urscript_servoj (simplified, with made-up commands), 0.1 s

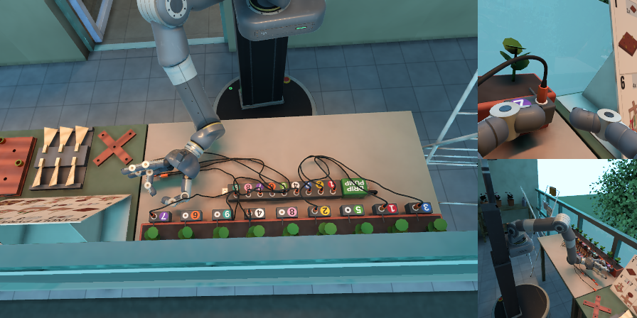R joints 55 68 22 109 26 -94 88, 636 -442 106, 73 -67 -10, -65 -74 17, 23, tips 0 -24 158, 30 124 157, 0 22 160, -30 125 157. Torso joints 742. Base. Camera 961 -172 1009, -42 0 -91, 13 99 -7
servoj([0.9616, 1.1907, 0.3834, 1.8967, 0.4592, -1.6450, 1.5396])
rq_move(216)
set_thumb([0.000, -0.024, 0.158])
set_index([0.030, 0.124, 0.157])
set_middle([0.000, 0.022, 0.160])
set_ring([-0.030, 0.125, 0.157])
set_torso([0.742])
set_base([0.000, 0.000, 0.0000])

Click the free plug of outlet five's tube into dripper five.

servoj([0.9420, 1.1302, 0.3323, 1.9614, 0.4787, -1.6197, 1.4349])
set_base([0.000, 0.000, 0.0002])
